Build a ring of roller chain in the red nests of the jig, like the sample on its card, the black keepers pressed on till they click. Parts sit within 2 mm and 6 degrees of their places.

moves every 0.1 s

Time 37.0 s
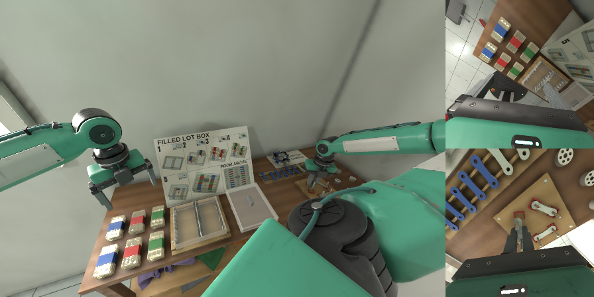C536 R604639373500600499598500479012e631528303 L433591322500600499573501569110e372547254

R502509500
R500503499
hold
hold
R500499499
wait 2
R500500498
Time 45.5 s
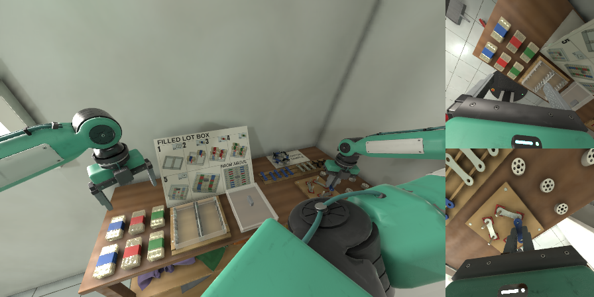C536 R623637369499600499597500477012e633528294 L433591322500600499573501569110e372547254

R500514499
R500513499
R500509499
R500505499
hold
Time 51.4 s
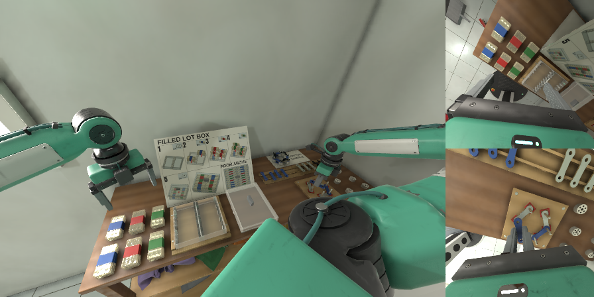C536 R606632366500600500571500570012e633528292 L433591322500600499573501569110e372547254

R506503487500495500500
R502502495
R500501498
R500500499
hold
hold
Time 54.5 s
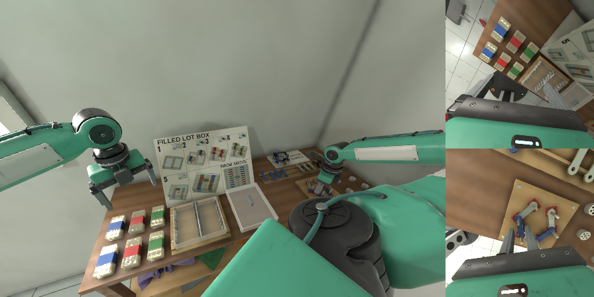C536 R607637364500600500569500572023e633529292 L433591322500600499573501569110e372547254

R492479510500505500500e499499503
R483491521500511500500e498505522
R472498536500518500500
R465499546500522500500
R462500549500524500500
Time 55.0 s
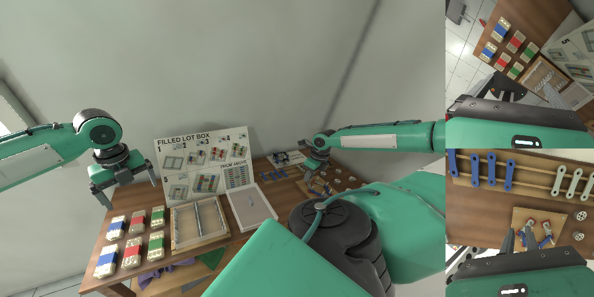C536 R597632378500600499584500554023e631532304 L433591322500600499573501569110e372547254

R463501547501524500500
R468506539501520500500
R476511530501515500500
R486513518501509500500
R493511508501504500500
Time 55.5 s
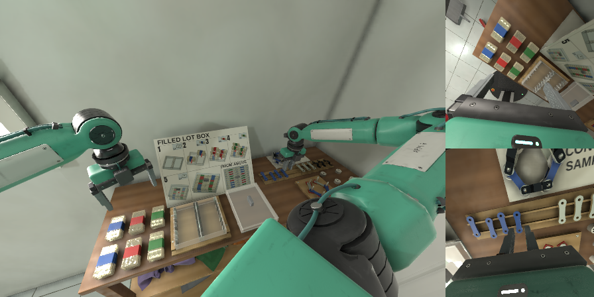C536 R582637397500600499597500525023e626541324 L433591322500600499573501569110e372547253

R498507501
R500503499
hold
hold
hold
R500502499500501501500
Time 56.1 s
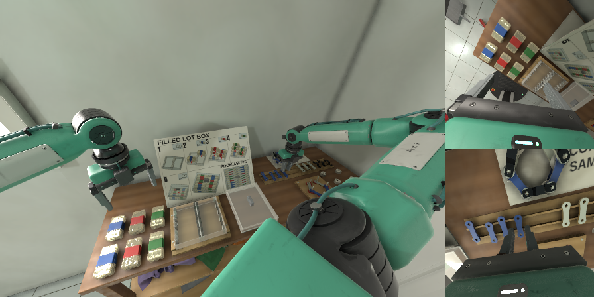C536 R582640398500600500597500524023e625542326 L433591322500600499573501569110e372547253

R500505499500502501500
R500509499500502500500
R500510498e499507504
R500509498
R499505499
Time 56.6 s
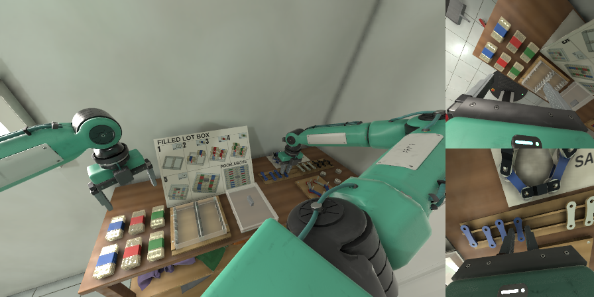C536 R582644397500600500598500522023e625544327 L433591322500600499573501569110e372547253

R500502499
hold
hold
R500499498500500500477
hold
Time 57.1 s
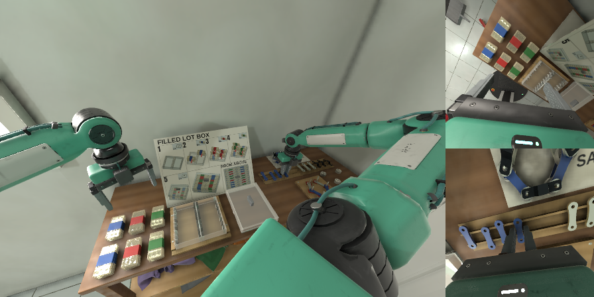C536 R582645398500600500598500522013e625544327 L433591322500600499573501569110e372547254

hold
hold
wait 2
R500491499
R501482499500499500500
R504470497501495500500
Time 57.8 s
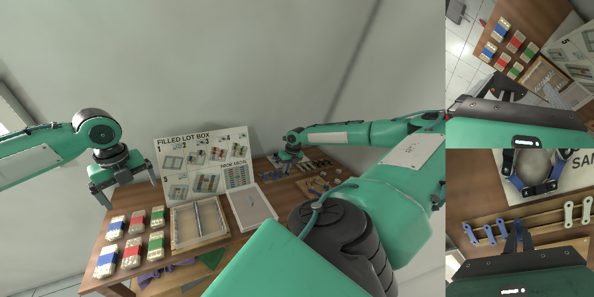C536 R582640397500600499597500523012e625543326 L433591322500600499573501569110e372547253

R507466494500488500500
R516475490500475500500
R523488486500464500500
R528497483500457500500e509494478
R528499482500455500500
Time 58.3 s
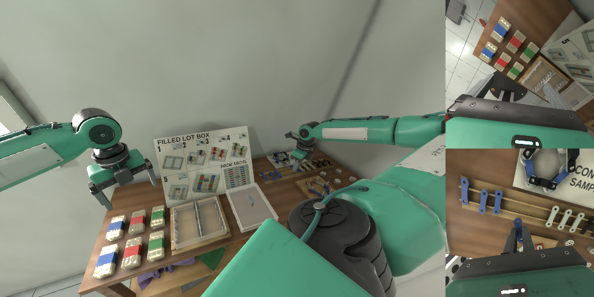C536 R592632391500600500570500572012e629538316 L433591322500600499573501569110e372547254

R529499482500454500500
R529498481500454500500
R528498482500454500500
R527499483500456500500
R523500485500463499500
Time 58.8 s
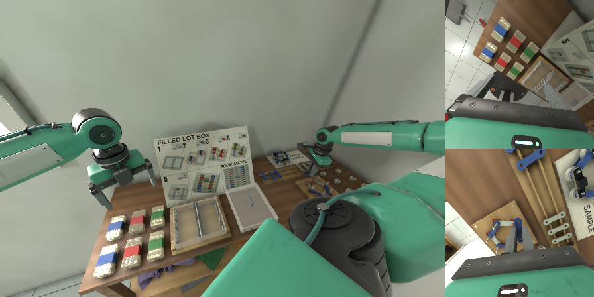C536 R607632383500600499496501600012e633535304 L433591322500600499573501569110e372547254

R518501488500472499500e505504486
R510502493500482500500e504505492
R506503496500491500500
R502502498
R500501498500499500500
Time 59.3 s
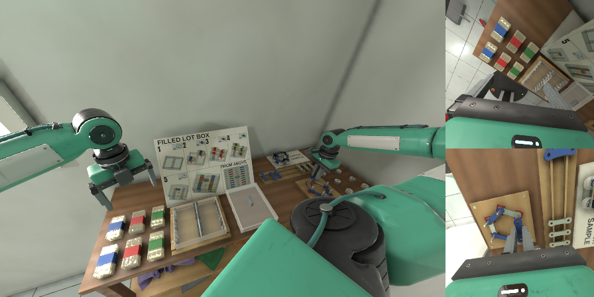C536 R611634380500600499474501597012e634536300 L433591322500600499573501569110e372547254

hold
hold
hold
R500501499501500499500
R500504499
R500506499
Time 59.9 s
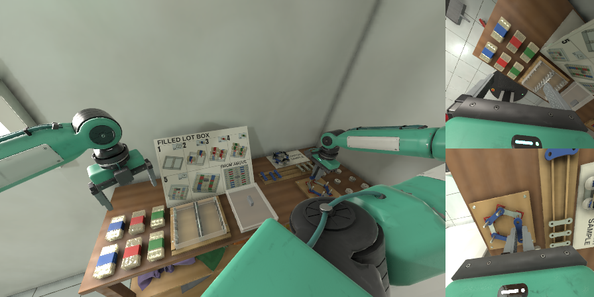C536 R611635380501600500473500596012e634536300 L433591322500600499573501569110e372547254

R500506499
R500509499
R500512499
R500514499
R500513499
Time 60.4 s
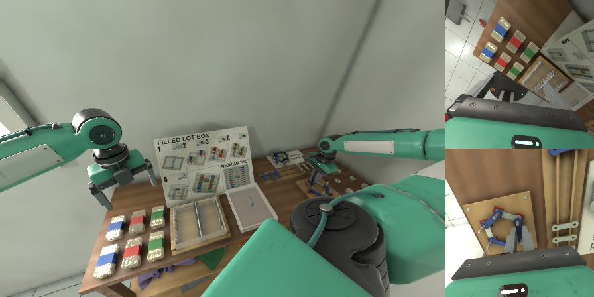C536 R611641380501600500473500596012e634538303 L433591322500600499573501569110e372547254

R501509499
R500504499
R500501499
hold
hold
R500499499500500500511
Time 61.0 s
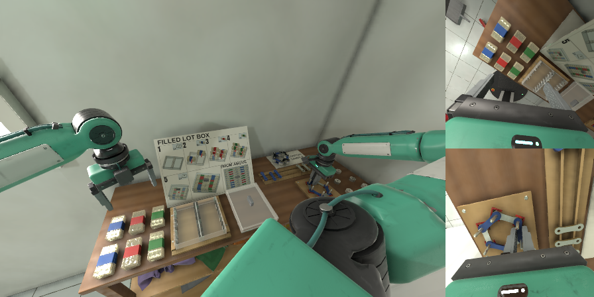C536 R611644380501600500473500596012e633539304 L433591322500600499573501569110e372547254

hold
hold
hold
hold
hold
R500491499
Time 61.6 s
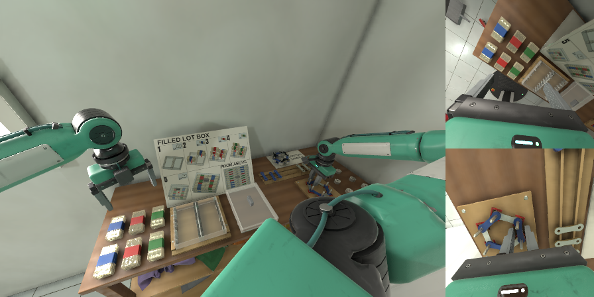C536 R611644380501600500473500596023e633539304 L433591322500600499573501569110e372547254

R500482499
R501473499
R503470500501501500516
R511478507501508500500
R522490515500516500500
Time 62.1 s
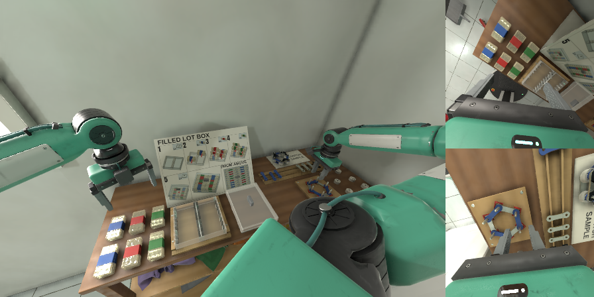C536 R614632383501600501481500598039e634535300 L433591322500600499573501569110e372547254

R535499525499524500500
R543503531500530501500
R541508529500529501500
R533513523500523500500
R520514514501515499500
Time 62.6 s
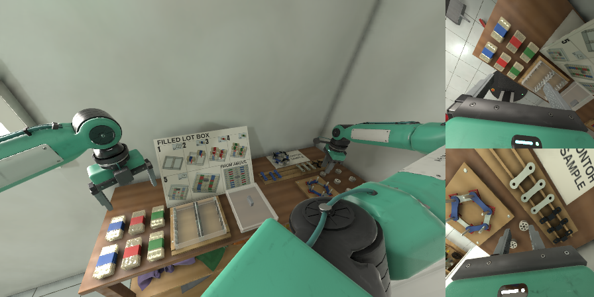C536 R633637396500600499526501597039e632541311 L433591322500600499573501569110e372547254

R510513506501507499500
R504508501
R501504500500501500500
R500501499
hold
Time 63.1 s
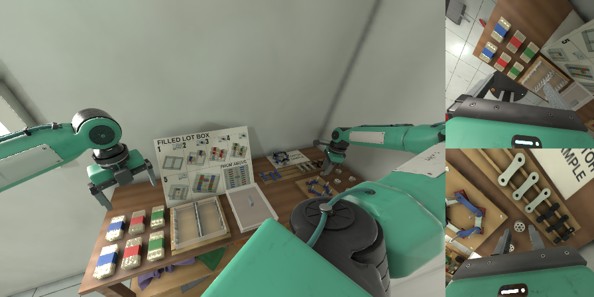C536 R635640397500600500530501595039e631543314 L433591322500600499573501569110e372547253

hold
hold
R499502499
R499506499
R499510499
R500512499
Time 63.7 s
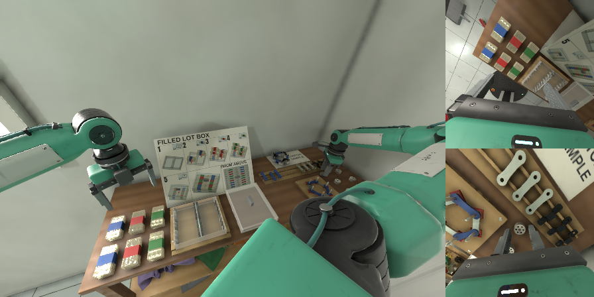C536 R635644397500600500530500595039e631544315 L433591322500600499573501569110e372547254

R500510499
R500506499
R500502499
hold
hold
R500499499501500500461
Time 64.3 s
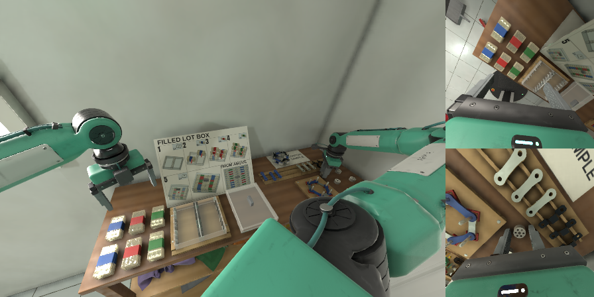C536 R635646398500600500530500595039e630545316 L433591322500600499573501569110e372547254

hold
hold
hold
hold
hold
R500492498
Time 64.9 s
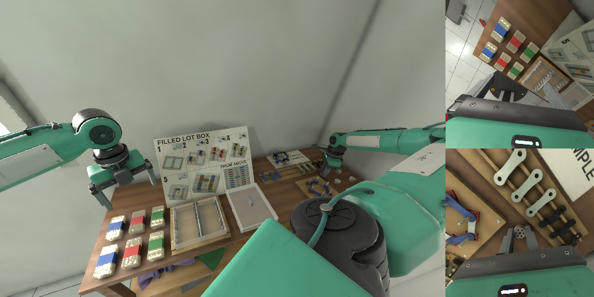C536 R635646398500600500530500595024e630545316 L433591322500600499573501569110e372547253

R500483498e502499495
R499470497e503494489
R497461494e504490484
R490467482
R481480468
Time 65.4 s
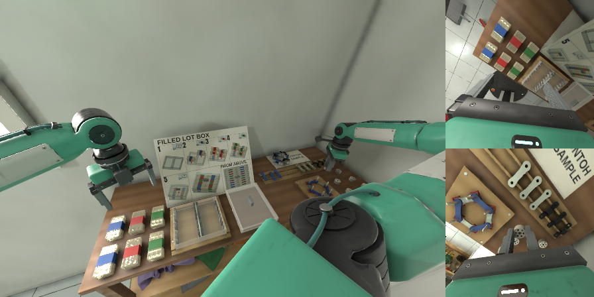C536 R632632393500600500530499595024e632540308 L433591322500600499573501569110e372547253

R473491455
R468496448
R467499445
R469500448
R474501457499500501500
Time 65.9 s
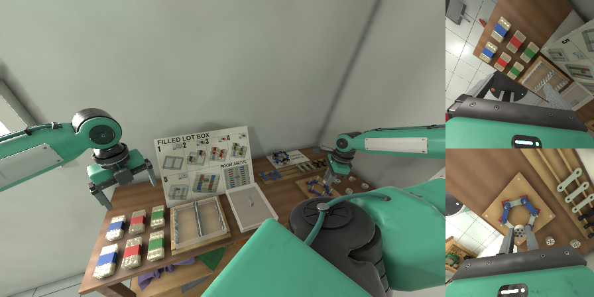C536 R616631368500600501530499595024e634529290 L433591322500600499573501569110e372547254

R480502467
R488503480
R494503490
R498502496
R499501498
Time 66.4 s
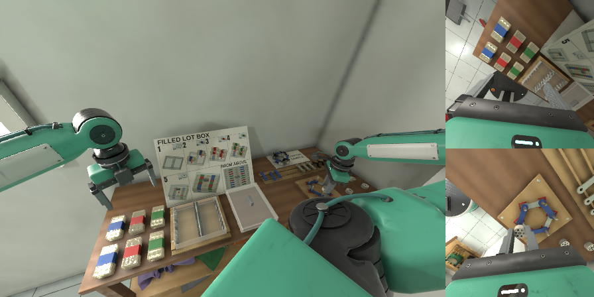C536 R611632360500600500530500595024e633526285 L433591322500600499573501569110e372547254

hold
hold
hold
R500502499
R500505499
R500506499
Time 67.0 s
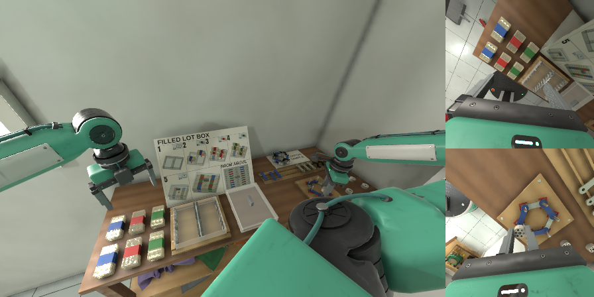C536 R611634360500600500530500595024e633526286 L433591322500600499573501569110e372547254

R500506499
R500508499
R500510499e502507505
R500512498
R500511498
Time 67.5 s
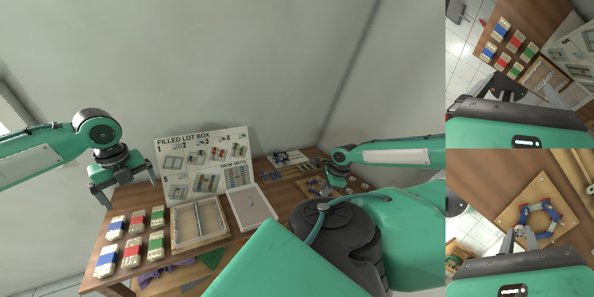C536 R611639360500600500530500595024e634528288 L433591322500600499573501569110e372547254

R500508499
R500504499
R500501499
hold
hold
R500499499500500500510
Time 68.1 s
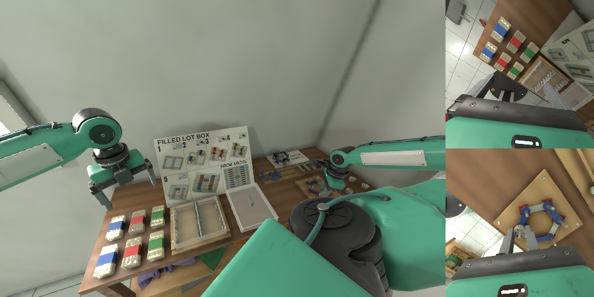C536 R611641360500600500530500595024e634529289 L433591322500600499573501569110e372547254

R500499499500500500509
hold
hold
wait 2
R500492498
R500484499
